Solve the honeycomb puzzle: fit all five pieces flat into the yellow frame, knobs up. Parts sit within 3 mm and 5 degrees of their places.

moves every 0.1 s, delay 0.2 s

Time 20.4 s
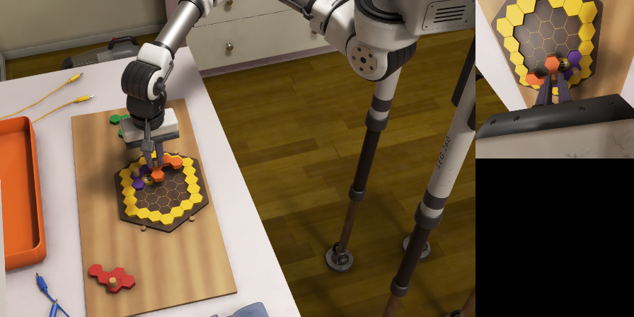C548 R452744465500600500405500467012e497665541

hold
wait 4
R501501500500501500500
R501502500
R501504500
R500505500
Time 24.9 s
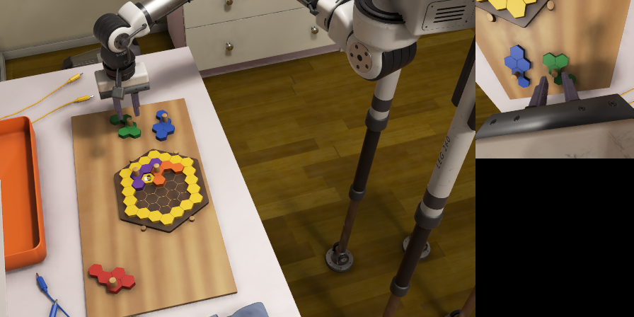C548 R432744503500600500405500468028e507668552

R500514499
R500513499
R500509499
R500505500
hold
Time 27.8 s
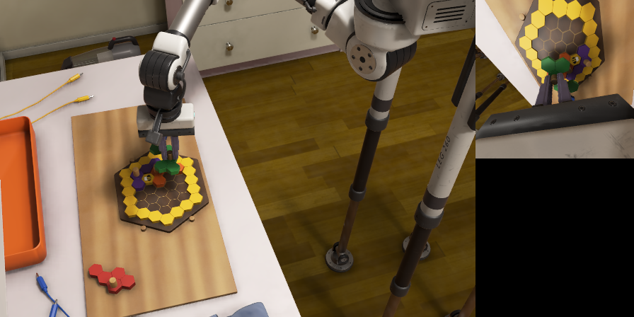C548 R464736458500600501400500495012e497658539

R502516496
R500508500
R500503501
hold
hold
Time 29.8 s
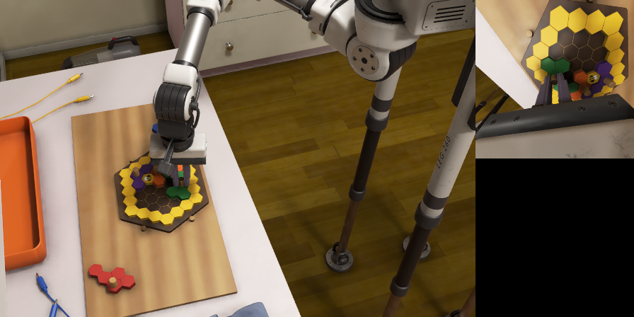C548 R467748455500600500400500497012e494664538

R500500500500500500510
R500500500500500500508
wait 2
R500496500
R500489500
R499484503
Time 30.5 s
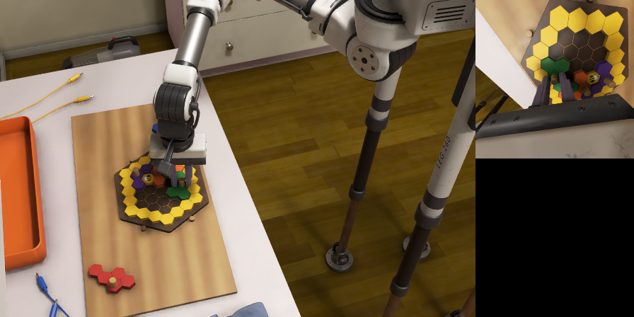C548 R467748455500600500400500497020e494663538

R498486509
R494491522500501500508
R489496538
R486499551
R485500557500501499500
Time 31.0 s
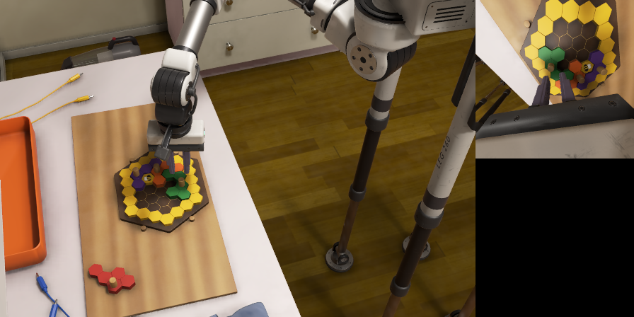C548 R464742463499600500400499498020e500660544

R485500558
R485500558501501500500
R485500556501501500500
R485500555
R488502545500501500500
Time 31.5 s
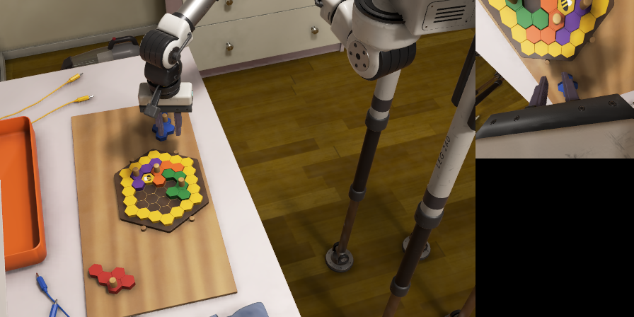C548 R457742492500600500400500499028e516660557

R492506530
R496507514
R498505505
R499502501
hold
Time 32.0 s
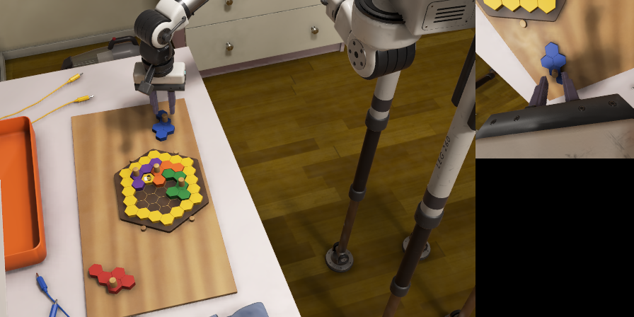C548 R453744506500600500400500500028e522662561

hold
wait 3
R500505500
R500510499
R501513499
R500512499
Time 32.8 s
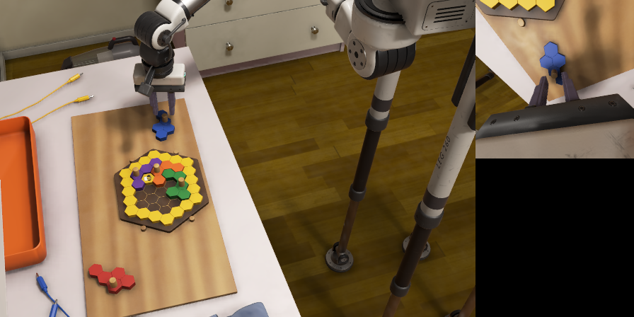C548 R453746506500600500400500500028e521663561

R500509500
R500505500
hold
hold
R500500500500500500472
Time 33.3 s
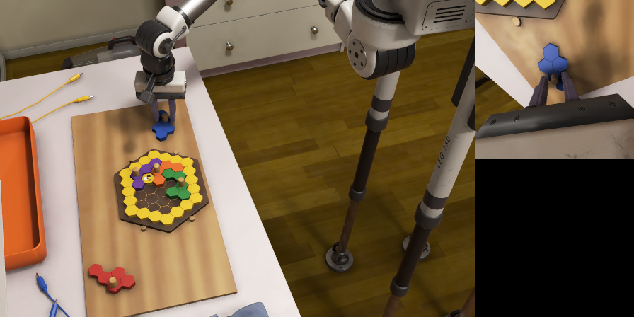C548 R453750506500600500400500500028e521665561

hold
hold
hold
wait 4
R500493500500501500500
R500484497500502500500
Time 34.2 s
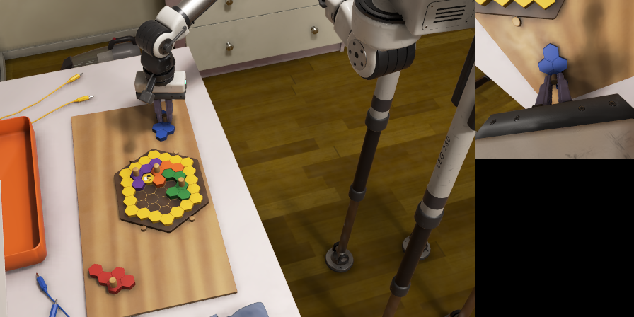C548 R453750506500600500400500500012e521665561

R501471485500509500500
R502463471500518500500
R503468453500529500500
R503480441500537500500
R504491434499541500500e465490469
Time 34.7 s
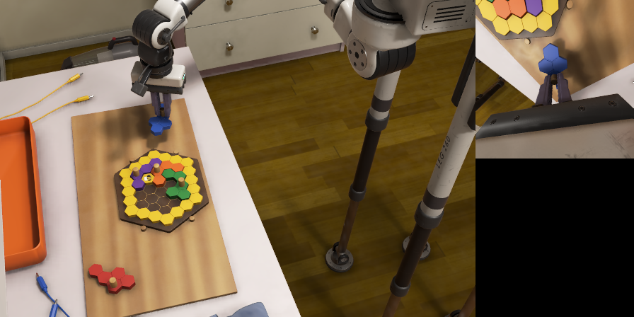C548 R454736492500600500405500531012e517657557

R503497434499542501500e464494466
R504502434499543501500
R503506437499541500500
R503515448499535500500
R502523461499526500500
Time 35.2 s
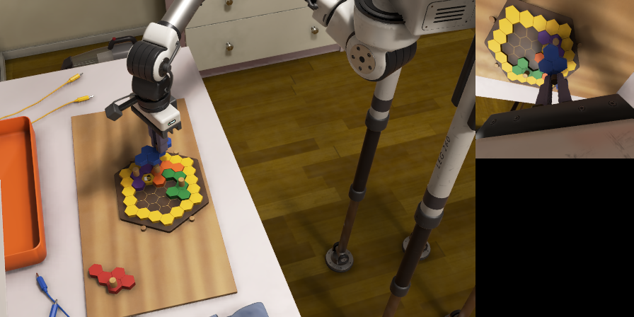C548 R455735462500600500444500583012e498653538

R501523479500515500500
R500516492
R500508499500501501500
R500503500
hold
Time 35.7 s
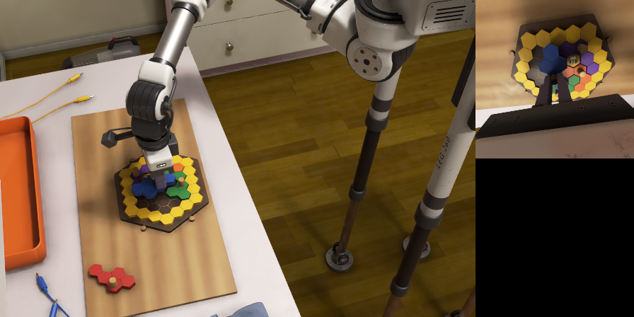C548 R456744451500600500466500594012e491656530

hold
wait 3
R500492500
R500484500
R501481500500500499500
R501484500501500497500
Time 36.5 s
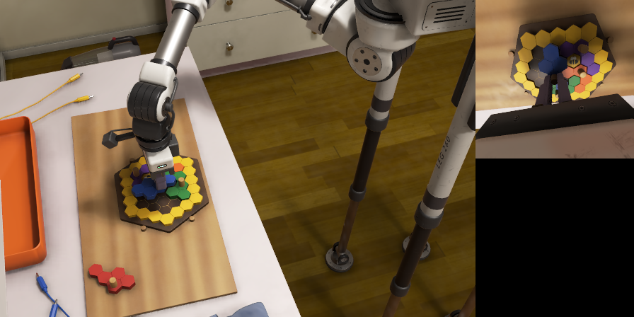C548 R456743451500600500466500594012e491655530

R500491500501500496500
R500498500501499497500
R500508501501499497500
R500515501501500497500
R500517501
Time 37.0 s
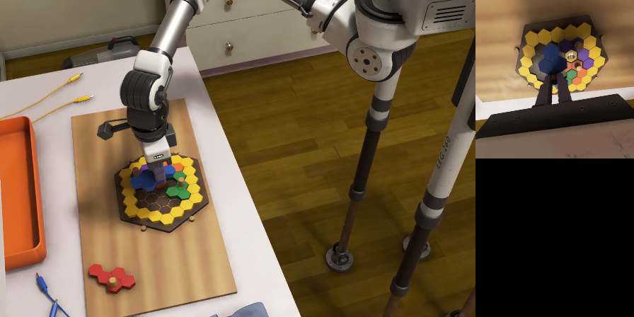C548 R456738451504600502466500594012e491654529

R500515500
R500509500
hold
hold
hold
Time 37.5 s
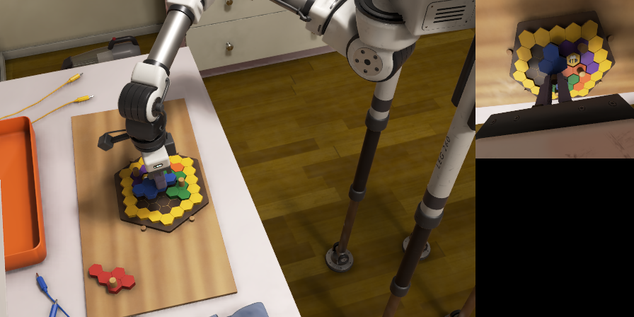C548 R456744452507600502466500594012e489657528

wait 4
R500501501
R500502501
R500504501
R500505500
R500506500
R500506500
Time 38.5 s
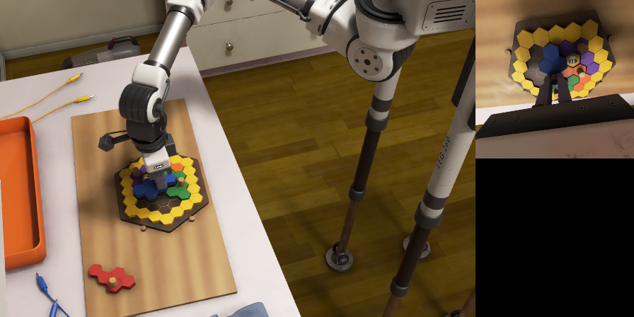C548 R456746452507600502466500594012e489658528

R500505500
R500504500
hold
hold
R500500500
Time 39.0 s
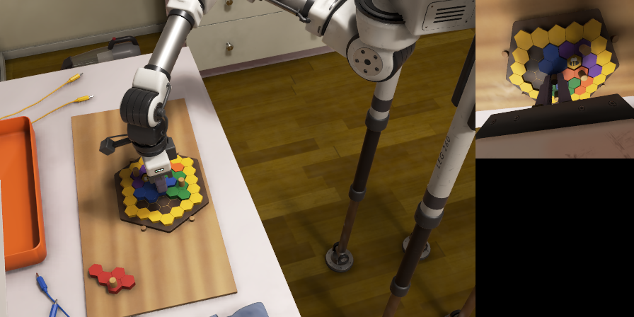C548 R456748452506600502466500594012e489659528

hold
R500500500500500500500
hold
R500500500500500500510
R500500500500500500508
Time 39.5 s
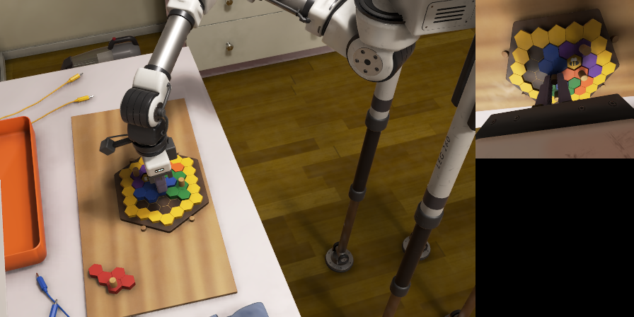C548 R456748452506600502466500594012e489659528

hold
hold
hold
hold
R500498500
R500492500
